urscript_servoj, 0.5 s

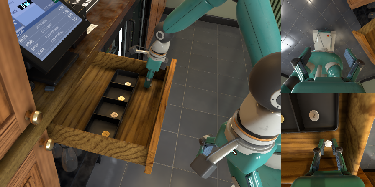R joints 67 14 111 -10 30 -16, 227 -600 17, 9 -9 -99, -71 -71 0, 22. L joints -43 38 74 -14 83 47, 432 -72 244, 0 0 -100, 0 -100 0, 96. Torso joints 485. Camera 715 33 650, -44 -61 -66, -85 52 9
servoj([1.1669, 0.2465, 1.9386, -0.1663, 0.5163, -0.2714]) # right
rq_move(196) # right
servoj([-0.7554, 0.6571, 1.2833, -0.2529, 1.4498, 0.8169]) # left
rq_move(0) # left
set_torso([0.485])

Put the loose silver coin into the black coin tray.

servoj([1.1050, 0.2418, 1.7886, -0.1737, 0.6770, -0.2245]) # right
rq_move(219) # right
servoj([-0.7556, 0.6598, 1.2791, -0.2529, 1.4519, 0.8167]) # left
